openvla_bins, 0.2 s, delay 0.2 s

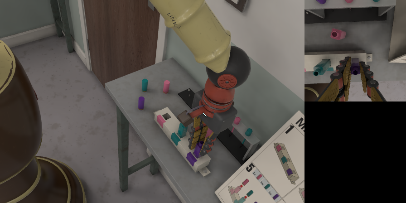R 127 115 770, -6 65 76, 54 66 -52, 18. Base. Camera 729, 7 -65 -76

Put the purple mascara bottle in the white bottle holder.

128 128 128 128 128 128 61 128 128 128
